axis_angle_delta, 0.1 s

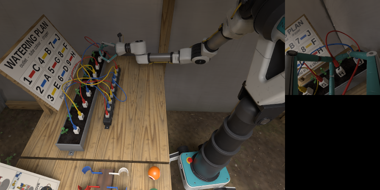R 667 -623 155, 96 -22 -16, -24 -40 -89, 7, tips 0 -6 165, 12 10 167, -8 2 165. Base. Camera 473 331 786, -8 -65 -76, -99 11 1

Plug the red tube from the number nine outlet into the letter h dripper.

position: 0.8 -0.1 -1.3; rotation: -0.93 0.14 0.34 0.8; gripper: 0.0; thumb: 0.0 0.4 -0.2; index: -1.0 -0.8 -0.6; middle: 0.6 -0.1 -0.3
base: 0.0 0.0 0.0
